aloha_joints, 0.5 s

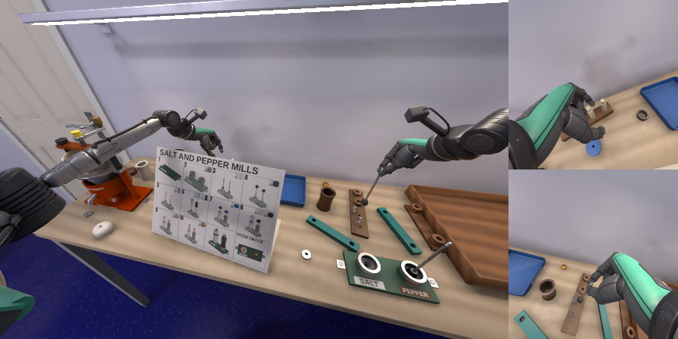R joints 108 66 -102 104 73 -53 64, 576 -248 202, 8 32 -94, 98 -22 1, 0, tips 15 37 124, 17 53 126, 6 45 62, -10 42 56, -22 42 51. L joints 74 55 -64 76 84 -54 24, 640 288 152, 0 -39 -92, -100 -1 0, 31, tips 15 -15 125, 15 -78 126, 6 -44 74, -10 -40 66, -21 -39 60. Torso joints 285. Base. Camera 124 20 503, 77 19 -61, 22 -98 -2
[1.289, 0.968, -1.110, 1.329, 1.473, -0.937, 0.414, 0.32, 0.015, -0.015, 0.125, 0.015, -0.078, 0.126, 0.006, -0.044, 0.074, -0.010, -0.040, 0.066, -0.021, -0.039, 0.060, 1.882, 1.152, -1.772, 1.815, 1.280, -0.926, 1.118, 0.00, 0.015, 0.037, 0.124, 0.017, 0.053, 0.126, 0.006, 0.045, 0.062, -0.010, 0.042, 0.056, -0.022, 0.042, 0.051, 0.285, 0.000, 0.000, 0.000]

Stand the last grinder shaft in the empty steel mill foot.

[1.286, 0.966, -1.112, 1.327, 1.472, -0.934, 0.413, 0.32, 0.015, -0.015, 0.125, 0.015, -0.077, 0.126, 0.006, -0.044, 0.074, -0.010, -0.040, 0.067, -0.021, -0.039, 0.060, 1.888, 1.332, -1.759, 1.966, 1.604, -0.877, 0.590, 0.00, 0.018, 0.048, 0.121, 0.018, 0.042, 0.122, 0.006, 0.045, 0.062, -0.010, 0.044, 0.055, -0.021, 0.041, 0.051, 0.286, 0.000, 0.000, 0.000]
